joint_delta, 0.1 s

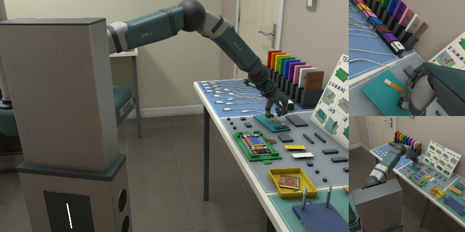R joints 54 68 67 8 4, 499 -571 22, 4 3 -100, 54 -84 0, 8, tips 18 30 107, 18 64 108, 6 43 74. Torso joints 678. Base. Camera -829 -454 573, 90 21 -38, 21 -98 -3

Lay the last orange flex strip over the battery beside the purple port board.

R499514495490500499t500500500i500500500m500500499 B500500500
